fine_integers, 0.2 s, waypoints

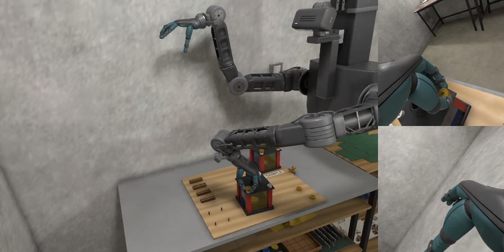R 666 -286 709, 59 -6 -81, 80 -7 59, 96, tips 15 -12 123, 21 106 124, 4 106 125, -13 107 122. L 521 73 144, 0 0 -100, 77 -64 0, 17, tips 22 -31 124, 25 -64 126, 5 -62 125, -10 -42 56. Base. Camera 970 881 830, -25 -88 -39, -94 31 -10
66568,-28639,70897,19220,17676,5743,9600,1494,-1205,12306,2112,10566,12424,394,10634,12532,-1255,10670,12162,52097,7315,14410,28470,13250,66,1715,2199,-3072,12419,2476,-6403,12592,548,-6173,12524,-1028,-4248,5628,0,0,0

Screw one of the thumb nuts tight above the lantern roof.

66606,-28610,70915,19219,17672,5750,9600,1492,-1200,12307,2112,10562,12425,393,10631,12533,-1256,10666,12164,52213,7403,14380,28053,14114,67,2497,2099,-2572,12419,2476,-6903,12592,548,-6773,12524,-1027,-4163,5719,10,1,0
